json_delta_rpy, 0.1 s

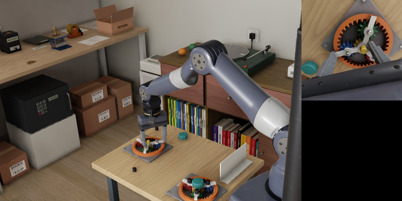R 639 142 834, 0 0 -100, 24 97 0, 76. Base. Camera -570 826 1670, 79 -44 -43, -52 -85 -7

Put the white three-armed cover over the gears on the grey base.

{"arm": {"grip": 0.78}}
